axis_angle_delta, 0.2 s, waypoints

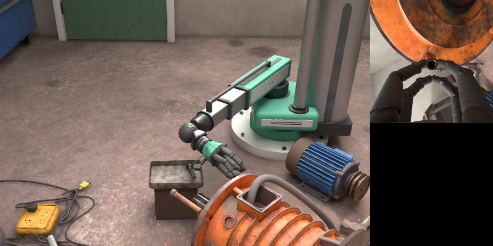R 248 735 302, -72 68 -17, -19 -42 -89, 16, tips 19 -15 146, 18 17 147, -18 5 143, -18 -5 143. Camera 349 1907 1184, 6 -86 -51, -100 -6 -1

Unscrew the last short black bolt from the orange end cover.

position: -0.1 -0.3 -1.0; rotation: 0.67 -0.72 0.20 26.4; gripper: 0.1; thumb: -0.1 2.4 -1.2; index: 0.0 -3.7 -2.1; middle: 0.0 -2.4 -1.5; ring: 0.0 2.5 -1.6
